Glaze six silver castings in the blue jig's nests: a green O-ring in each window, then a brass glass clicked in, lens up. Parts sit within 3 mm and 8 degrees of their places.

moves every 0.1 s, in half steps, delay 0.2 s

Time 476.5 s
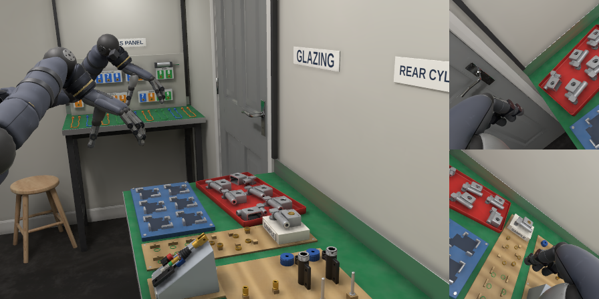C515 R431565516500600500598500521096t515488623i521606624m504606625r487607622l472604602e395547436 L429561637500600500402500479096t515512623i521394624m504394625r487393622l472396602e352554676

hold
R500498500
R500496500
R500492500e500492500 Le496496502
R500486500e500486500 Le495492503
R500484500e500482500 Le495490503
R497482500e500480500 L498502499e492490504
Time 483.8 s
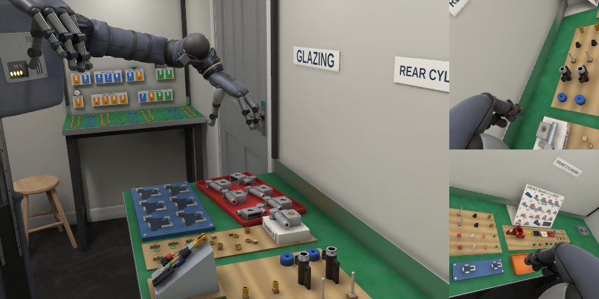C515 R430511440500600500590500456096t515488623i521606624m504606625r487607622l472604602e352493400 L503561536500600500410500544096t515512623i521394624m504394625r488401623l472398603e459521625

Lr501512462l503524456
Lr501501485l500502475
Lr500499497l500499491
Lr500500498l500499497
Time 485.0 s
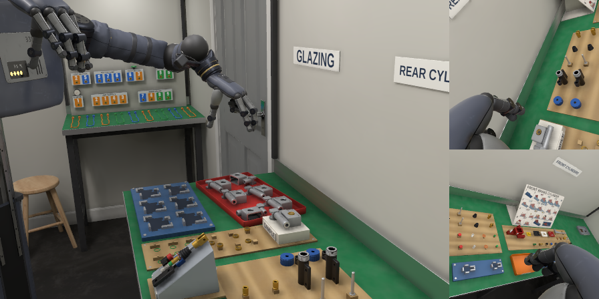C515 R430511440500600500590500456096t515488623i521606624m504606625r487607622l472604602e352493400 L501562534500600497411501545096t515512623i523394624m506394625r490460566l479461560e459525624

L486510486489498501500e481550492
L488510490489496501500e477554494
L488514495486492501500e471556494
L489516504485490503500e463562495
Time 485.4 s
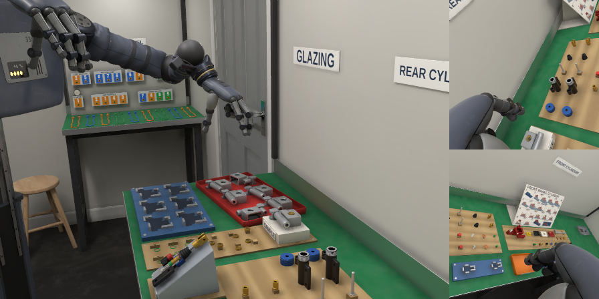C515 R430511440500600500590500456096t515488623i521606624m504606625r487607622l472604602e352493400 L498564530499599489410504544096t515512623i523394624m506394625r490460566l479461560e456534622

L493518512486486504500e454564496
L495522525489482504500e449562499
L498528537489480504500e441562503
L498532550491476505500e431560505
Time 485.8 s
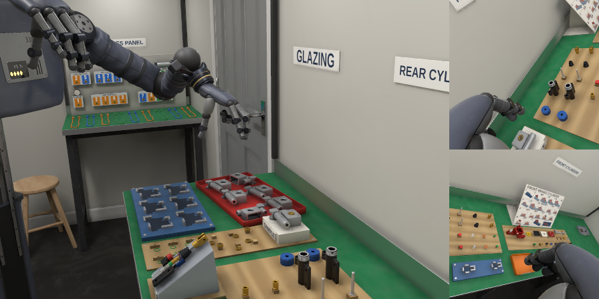C515 R430511440500600500590500456096t515488623i521606624m504606625r487607622l472604602e352493400 L496567530498598478407506536096t515512623i523394624m506394625r490460566l479461560e447548621

L498536566492472506500e424554507
L498540578495470506500e419548511
L495546591499468507500e415542513
L489548605502464507500e410534515
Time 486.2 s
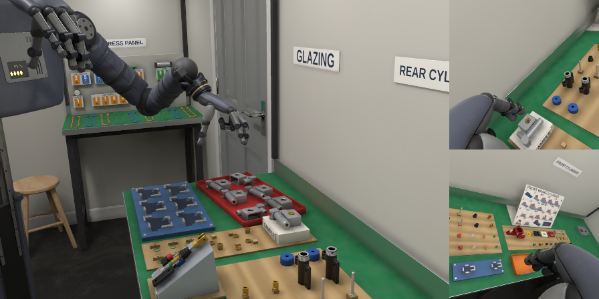C515 R430511440500600500590500456096t515488623i521606624m504606625r487607622l472604602e352493400 L496573538499596471402505521096t515512623i523394624m506394625r490460566l479461560e432561623

L483548613505464507500e409526516
L476546620508464506500e409518516
L470542625512464507500e412510516
L464538626515466507500e415502516
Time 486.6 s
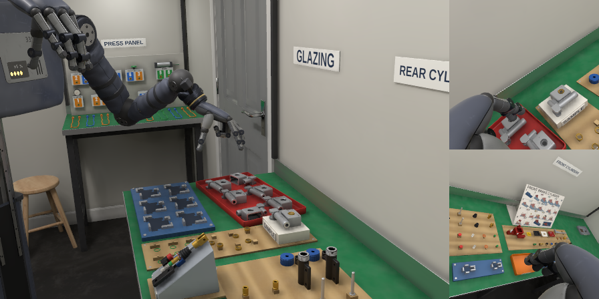C515 R430511440500600500590500456096t515488623i521606624m504606625r487607622l472604602e352493400 L493584563502596471400499492096t515512623i523394624m506394625r490460566l479461560e412569626

L460532625516468506500e419496516
L455526618516470506500e426492514
L454518610516472506500e433488512
L454512600516476506500e443486510
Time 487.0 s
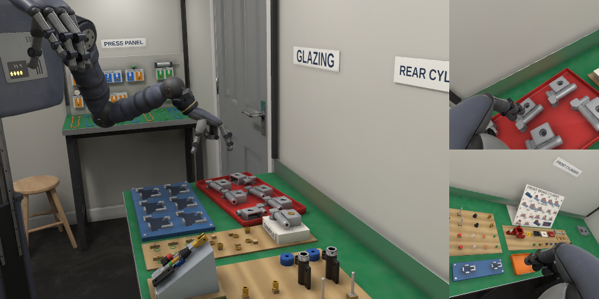C515 R430511440500600500590500456096t515488623i521606624m504606625r487607622l472604602e352493400 L485593592504598481406497466096t515512623i523394624m506394625r490460566l479461560e393569630

L457508587516480506500
L462504572515484504500
L469500557510486503500
L477500541507490504500
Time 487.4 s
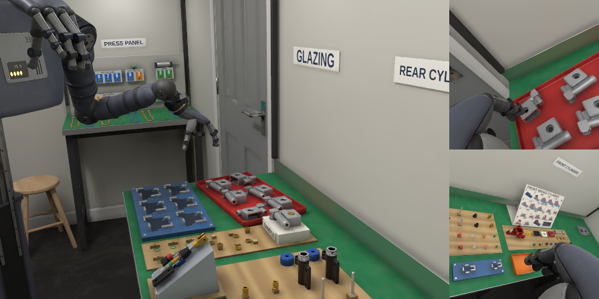C515 R430511440500600500590500456096t515488623i521606624m504606625r487607622l472604602e352493400 L475596615502600493414498448096t515512623i523394624m506394625r490460566l479461560e379566633

L487500525506494502500
hold
L500500500
hold
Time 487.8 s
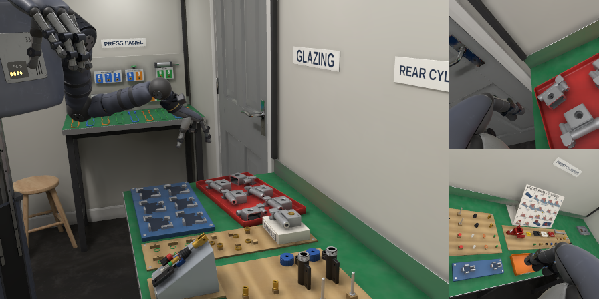C515 R430511440500600500590500456096t515488623i521606624m504606625r487607622l472604602e352493400 L470596626500600500419500442096t515512623i523394624m506394625r490460566l479461560e373564634

hold
L519504495501502498500t500498501i501503501m500502500
L540510489504502495500t500490501i501508501m500510500
L561530485506504492500m500505500
L572552482507508488500i500505500m500505500
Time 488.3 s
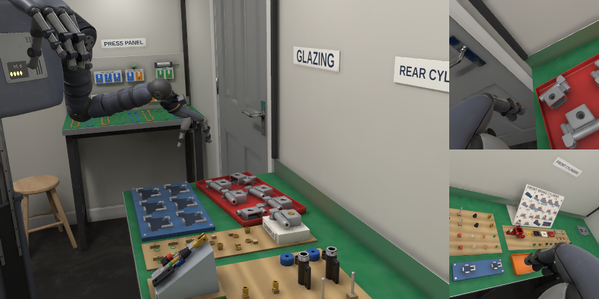C515 R430511440500600500590500456096t515488623i521606624m504606625r487607622l472604602e352493400 L471596625501600500418501442096t515512623i523395624m506394625r490460566l479461560e375565633

L569572482510508485500t500497501m500502500l500500499
L555586483510508485500t500488501i499506501m500508500r500500498l500500498e520522470
L536584488509508486500t499500500i500501500m500503500r500500501l500500499e506516474
L518572494506506489500t500503499r500500501
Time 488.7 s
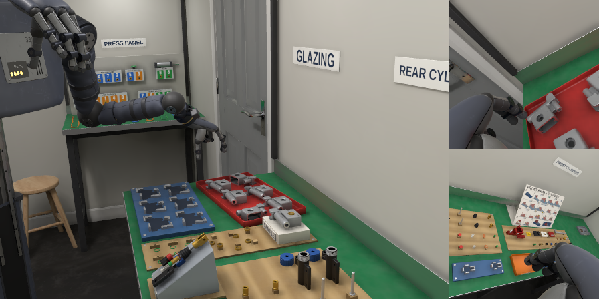C515 R430511440500600500590500456096t515488623i521606624m504606625r487607622l472604602e352493400 L484605622507600505417509446085t515502624i524403625m506401625r490460566l479461560e383570629

L507554498504504493500l500500501
L501538498502502494500
L501518498
L500504500
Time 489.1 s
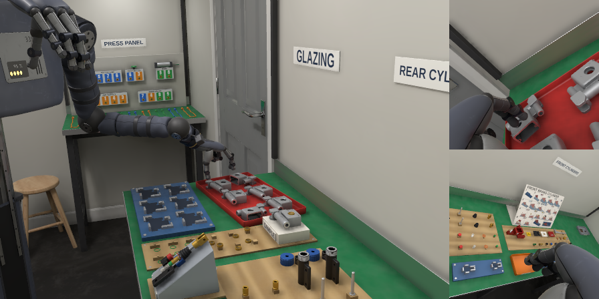C515 R430511440500600500590500456096t515488623i521606624m504606625r487607622l472604602e352493400 L492623620516598510415519451082t515502624i524404625m506405625r490460566l478461559e384573624

hold
hold
L497518500498502499500t500494500i500504500m500504500
L496534502t500486500i500512500m500512500
L497534500t500487500i500512500m500512500
